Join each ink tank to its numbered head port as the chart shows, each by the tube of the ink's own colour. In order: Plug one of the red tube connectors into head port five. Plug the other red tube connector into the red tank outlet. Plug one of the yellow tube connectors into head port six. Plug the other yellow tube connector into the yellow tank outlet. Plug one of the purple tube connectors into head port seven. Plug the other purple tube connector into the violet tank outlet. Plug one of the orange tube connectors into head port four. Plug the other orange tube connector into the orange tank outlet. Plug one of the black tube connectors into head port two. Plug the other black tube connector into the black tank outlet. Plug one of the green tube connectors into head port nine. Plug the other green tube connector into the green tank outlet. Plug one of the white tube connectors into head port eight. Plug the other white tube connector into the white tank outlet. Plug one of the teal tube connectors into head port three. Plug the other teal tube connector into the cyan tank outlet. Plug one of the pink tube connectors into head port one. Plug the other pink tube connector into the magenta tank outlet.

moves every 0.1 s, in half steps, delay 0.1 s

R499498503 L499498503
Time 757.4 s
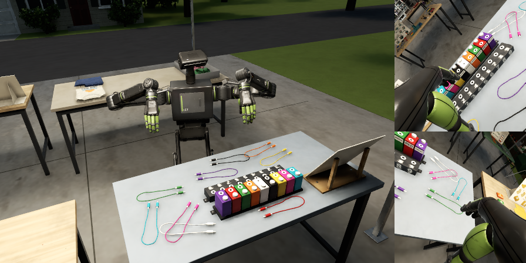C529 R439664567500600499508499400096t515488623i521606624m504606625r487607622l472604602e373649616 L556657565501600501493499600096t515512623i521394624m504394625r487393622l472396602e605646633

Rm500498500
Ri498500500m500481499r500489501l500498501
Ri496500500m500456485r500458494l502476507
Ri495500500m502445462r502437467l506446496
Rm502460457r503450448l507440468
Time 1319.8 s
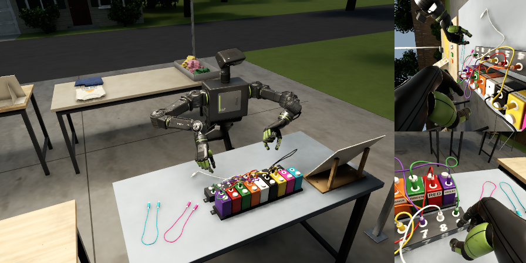C529 R512703518540591487470500405012t515528624i515566625m507543574r490540566l478539559e439669595 L583675515494571430600500491013t515473624i516434626m507456574r490460566l479461559e631656614

R486500518505474526500
R487500518504474526500
R487500518501474525500
R488500519501474525500e498488501
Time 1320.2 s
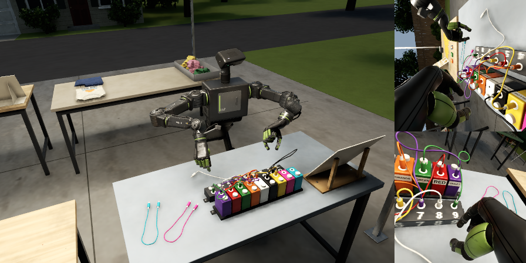C529 R508704522523597497489500401012t515528624i515566625m507543574r490540566l478539559e439667595 L583675515493571430600500491013t515473624i516434626m507456574r490460566l479461559e631656614

R486500520499474526500e498486501
R488500519497474527500
R488502519497474527500
R486502520497474527500
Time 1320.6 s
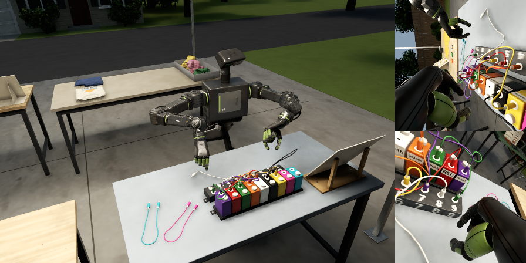C529 R504705526504600500509499400012t515528624i515566625m507543574r490540566l478539559e438665596 L583675515494571430600500491013t515473624i516434626m507456574r490460566l479461559e631656614

R487502522495474526500
R487500522495474526500
R487500522492474524500
R489502521492474524500
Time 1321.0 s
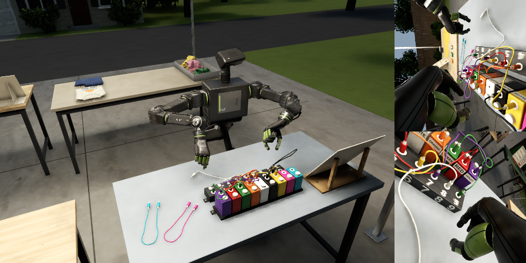C529 R500706530484599495529500404012t515528624i515566625m507543574r490540566l478539559e436664597 L583675515494571430600500491013t515473624i516434626m507456574r490460566l479461559e631656614

R487504522490474525500
R485504523488474524500
R486502525489474521500
R486502525487474522500
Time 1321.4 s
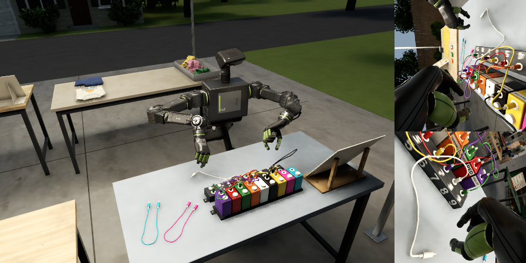C529 R496707534468593483547500412012t515528624i515566625m507543574r490540566l478539559e433664601 L583675515493571430600500491013t515473624i516434626m507456574r490460566l479461559e631656614

R485504523484474521500
R485504523484474521500
R486504525484474519500
R484506525484474519500
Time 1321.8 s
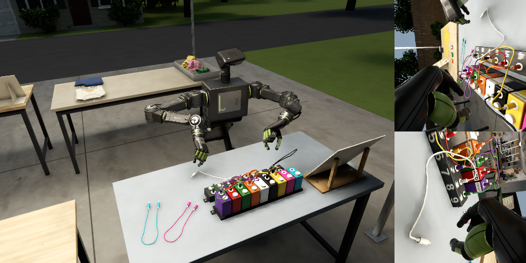C529 R492707538459584466564500423012t515528624i515566625m507543574r490540566l478539559e428665606 L583675515493571430600500491013t515473624i516434626m507456574r490460566l479461559e631656614

R483508523483476517500
R486524520484480515500
R489540517489484511500
R495550510493490505500
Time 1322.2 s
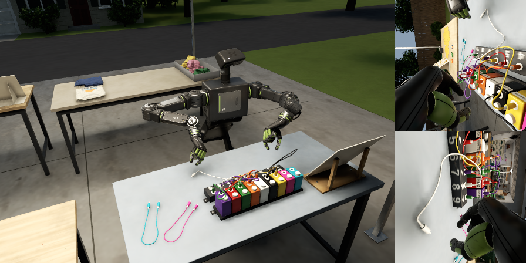C529 R488710542456573448576500435012t515528624i515566625m507543574r490540566l478539559e423666614 L583675515494571430600500491013t515473624i516434626m507456574r490460566l479461559e631656614

R500548504
R501530502
hold
hold
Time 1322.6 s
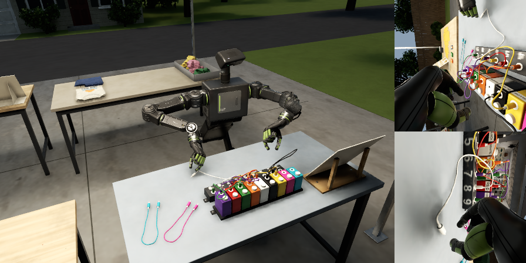C529 R487720542456570444579500439012t515528624i515566625m507543574r490540566l478539559e422668616 L583675515494571430600500491013t515473624i516434626m507456574r490460566l479461559e631656614

hold
hold
R502510499493500505500
R501524497488498509500
R500530496488498509500
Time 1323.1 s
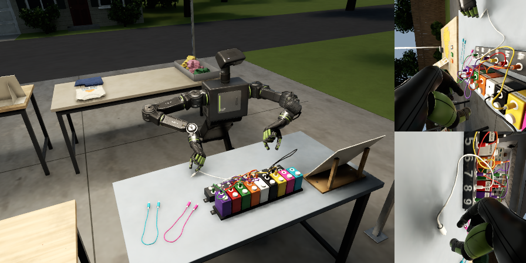C529 R487721542456569443579500439012t515528624i515566625m507543574r490540566l478539559e423669615 L583675515494571430600500491013t515473624i516434626m507456574r490460566l479461559e631656614

R499530498490500508500
R500528500
R501522502
R501510504
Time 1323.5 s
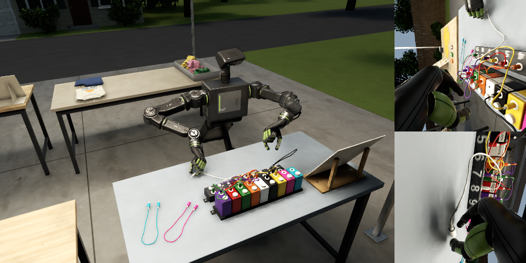C529 R487728541452562438579500439012t515528624i515566625m507543574r490540566l478539559e425672613 L583675515494571430600500491013t515473624i516434625m507456574r490460566l479461559e631656614

hold
hold
hold
Rt500504500i500495500
hold
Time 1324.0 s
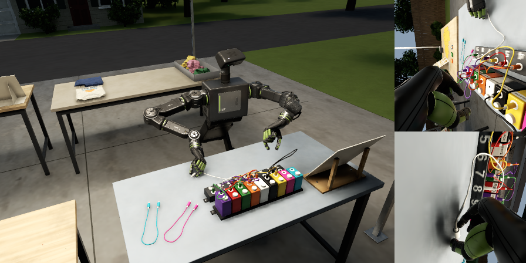C529 R487729541452562438579500439012t515528624i515566625m507543574r490540566l478539559e425672612 L583675515494571430600500491013t515473624i516434625m507456574r490460566l479461559e631656614

Ri501494500
Rt500503500i501493499
Rt500503500i501493499
Ri501493500
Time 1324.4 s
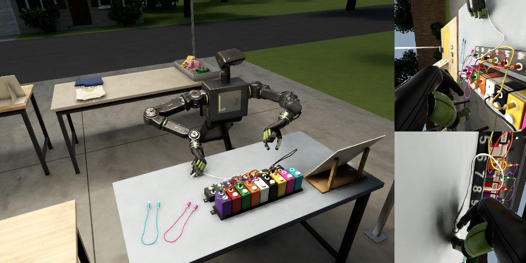C529 R487729541453562438580500439005t515532624i515561626m507543574r490540566l478539559e425672612 L583675515494571430600500491013t515473624i516434626m507456574r490460566l479461559e631656614

Rt500503500
Rt500504500i501495499
Rt501503499i501493498
Rt501508497i502488495m500500497r500500498l500501498
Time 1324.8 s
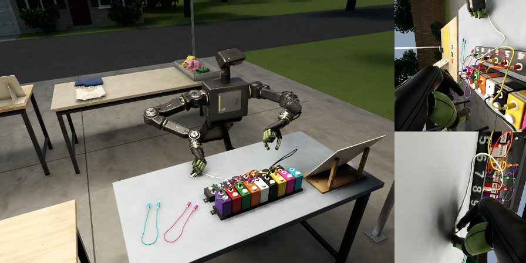C529 R488729541453562438580500439002t515534625i516559626m507543574r490540566l478539559e425672612 L583675515494571430600500491013t515473624i516434626m507456574r490460566l479461559e631656614

Rt502514495i503482493r500500497l501500497
Rm500500497r500500497l501501497
Rt502515495m500500497r500500497l501501498
Rm500500497r500500497l501501498
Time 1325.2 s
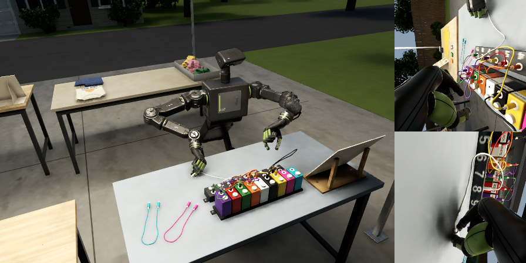C529 R487729541453562438580500439001t515535624i516557626m507543571r490540563l479540556e425672612 L583675515493571430600500491013t515473624i516434626m507456574r490460566l479461559e631656614

Rm500500497r500500497l500500498
Rm500500497r500500497l500500498
hold
Rm500500497r500501497l500501498
hold
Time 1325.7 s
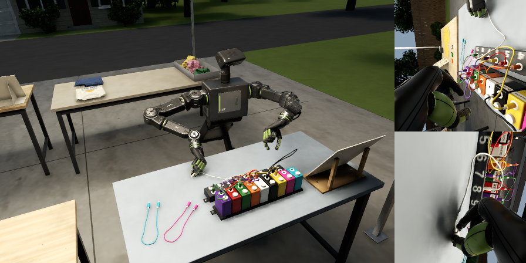C529 R487729541453562438580500439001t515535624i516557626m507544566r490540558l479541553e425672612 L583675515494571430600500491013t515473624i516434626m507456574r490460566l479461559e631656614

Rm500500497l500501498
hold
Rm500501498r500501499
R499498503
R499496503
Rr499501499
Rt501510497i502489496
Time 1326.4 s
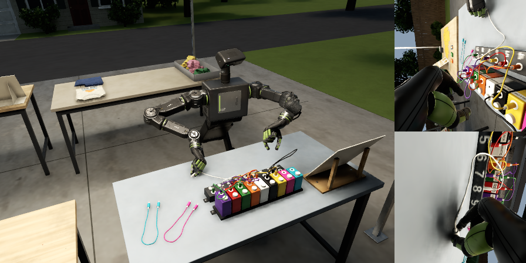C529 R487729541453563438579500439001t515535624i516557626m507545563r490542556l478542551e425672613 L583675515494571430600500491013t515473624i516434626m507456574r490460566l479461559e631656614

Rt501506499i501493498
Rm500500501r500501500
Rr500500501l500500501
Rt501507498
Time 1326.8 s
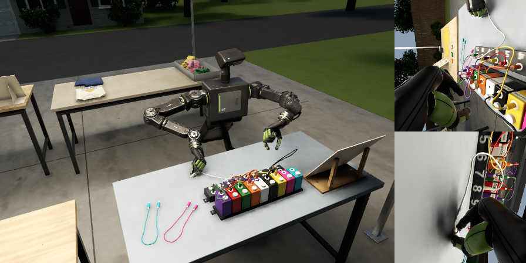C529 R487729541452562438579500439002t515534624i516557626m507545563r490543556l478542551e425672613 L583675515494571430600500491013t515473624i516434626m507456574r490460566l479461559e631656614

R503486501 L514496508
R503466501 L536490516
R507446502502502499500e497478499 L559484527
R515432501505506496500 L577482535
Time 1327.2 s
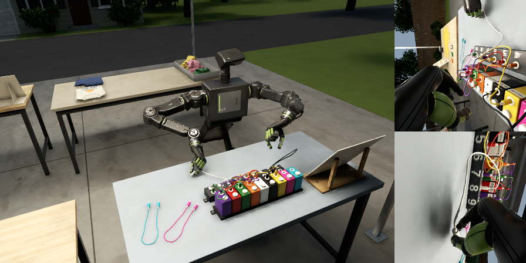C529 R487724541453563438579500439002t515534624i516557626m507545564r490542557l478542552e424671613 L588674517494571430600500491013t515473624i516434626m507456574r490460566l479461559e633656615

R527428498510514492500 L587480538500502500500
R541428495515520488500 L589480537
R549428494517524483500 L588480535e542490533
R550428496518524480500 L588480535
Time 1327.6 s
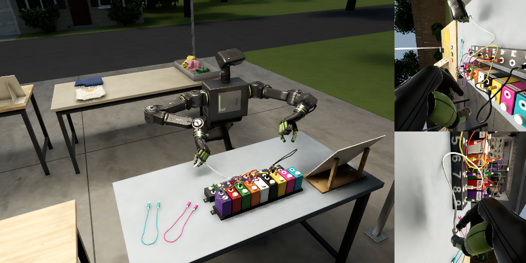C529 R494710541452571449572500431002t515534624i516557626m507545564r490542557l478542552e428667608 L607670524493571430600500490013t515473624i516434626m507456574r490460566l479461559e644657622

R550428496518524480500 L579480534
R551428498518526480500 L565484531
R551428498516526479500 L545488522
R549430499515524477500 L519492510500500500500
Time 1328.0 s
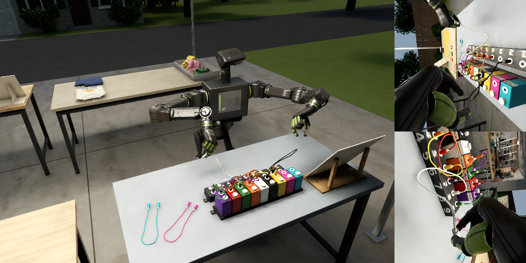C529 R505695540456584469558500418002t515534624i516557626m507545564r490542557l478542552e438661596 L623666531493571430600500490013t515473624i516434626m507456574r490460566l479461559e652655628

R548434497513524478500
R545436496513524478500 L498498501
R545444494512524476500
R542456493510524475500
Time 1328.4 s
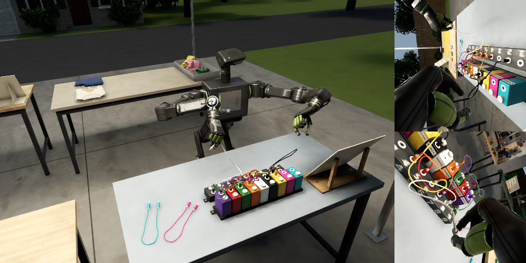C529 R516681540468594485542500409002t515534624i516557626m507545564r490542557l478542552e449656588 L624666531493571430599500490013t515473624i516434625m507456574r490460566l479461559e653655629

R537470490508526476500
R534482487507526474500e527492488
R533494485505524474500
R530502484503524475500
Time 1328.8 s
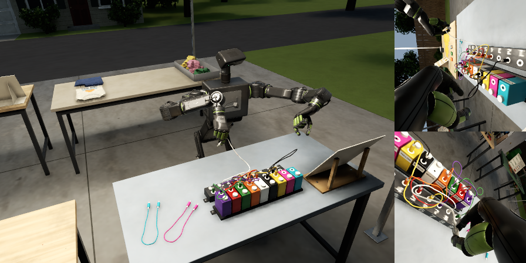C529 R525676538485599496524500403002t515534624i516557626m507545564r490542557l478542552e456653584 L624666531493571430600500490013t515473624i516434626m507456574r490460566l479461559e653655629

R529506485503524473500
R529508485502524471500
R529508485502524471500
R529510485500524472500
